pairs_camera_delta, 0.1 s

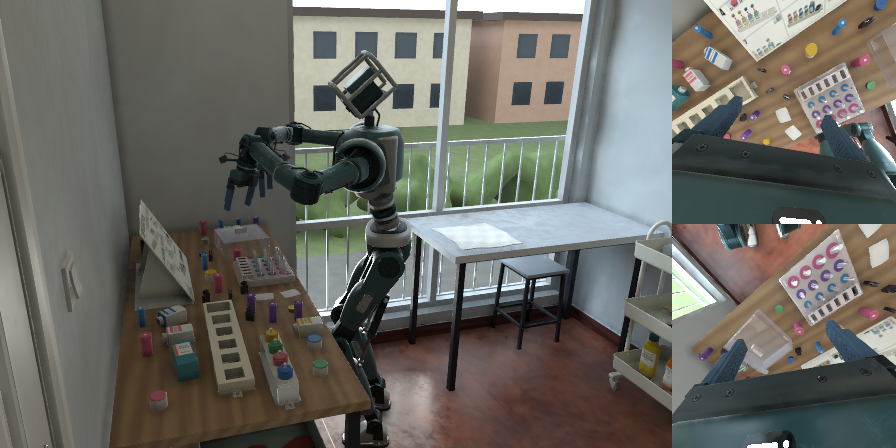R -266 -130 2117, -1 95 32, -11 31 -94, 110. L -328 -66 1854, -26 92 29, 42 -17 89, 110. Base. Camera 853, 1 -95 -32

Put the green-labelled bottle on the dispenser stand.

R: position x=+0 y=+20 z=+7 rotation rx=+0.0 ry=+0.0 rz=-0.1 | L: position x=+0 y=+20 z=+7
